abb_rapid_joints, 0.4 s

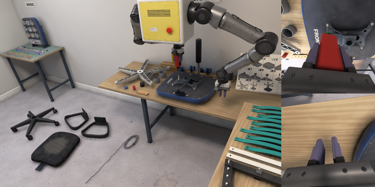R joints 8 68 -88 117 15 -53 76, 101 -349 767, -3 -5 -100, -7 100 -4, 20. L joints 39 33 -82 116 44 -89 68, 330 96 889, 0 0 -100, -21 -98 0, 42. Torso joints 484. Base. Camera -1225 -672 1640, 67 53 -52, 55 -82 -14
T_ROB_R: MoveAbsJ [8.1,67.6,-88.3,117.1,14.5,-53.3,76.0], vmax, fine, tool0;
T_ROB_R: g_MoveTo 19.6;
T_ROB_L: MoveAbsJ [39.5,33.1,-82.2,116.0,43.5,-89.4,68.2], vmax, fine, tool0;
T_ROB_L: g_MoveTo 41.8;
Set_torso [483.6];
Set_base [0.0,0.0,0.0];

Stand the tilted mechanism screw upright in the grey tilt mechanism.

T_ROB_R: MoveAbsJ [8.0,67.5,-88.3,117.0,14.5,-53.2,76.0], vmax, fine, tool0;
T_ROB_L: MoveAbsJ [41.3,33.4,-80.3,120.1,46.2,-93.5,69.8], vmax, fine, tool0;
T_ROB_L: g_MoveTo 32.2;
Set_base [-0.1,0.2,0.0];
